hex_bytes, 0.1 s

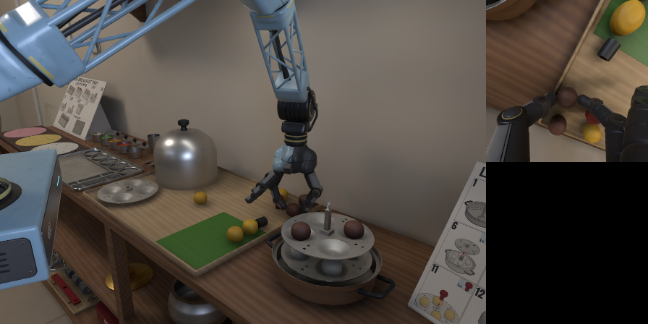R 135 466 956, 0 100 -1, -93 1 37, 37, tips 0 -31 176, 30 121 160, 0 30 178, -30 124 157. Camera 1328, 0 34 94, 100 1 0

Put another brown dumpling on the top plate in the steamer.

800800800800800800C72800800800800800800800800800800800800
